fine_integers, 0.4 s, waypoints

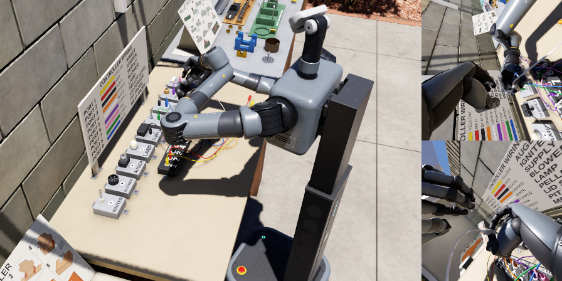R 540 13 222, -59 81 -1, 79 58 22, 0, tips 16 33 107, 25 55 108, 6 45 63, -14 43 57. L 538 8 312, 50 36 -79, -59 81 0, 25, tips 17 -26 124, 25 -68 125, 6 -68 125, -13 -40 67. Base. Camera -342 1288 1361, 38 -64 -66, -85 -53 3
54030,1269,22240,-5826,-15463,-8960,35,1619,3334,10702,2468,5504,10834,560,4534,6345,-1353,4258,5681,53828,833,31177,-7661,23777,2704,2491,1660,-2619,12366,2540,-6768,12463,560,-6752,12462,-1310,-4029,6691,0,0,0

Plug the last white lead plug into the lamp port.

54727,2550,22616,-5507,-15102,-9186,29,1972,4433,10203,2380,4632,10344,560,4536,6336,-1347,4278,5704,53780,799,31174,-7658,23780,2699,2516,1666,-2586,12372,2532,-6788,12468,560,-6735,12477,-1332,-4045,6634,-1,0,-4
